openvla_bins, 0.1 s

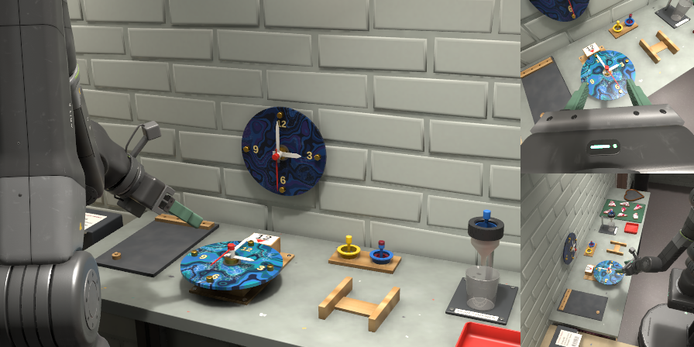R -134 69 1266, 62 48 62, 58 24 -77, 70. Base. Camera 649, -4 -94 -33

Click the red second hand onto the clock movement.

done
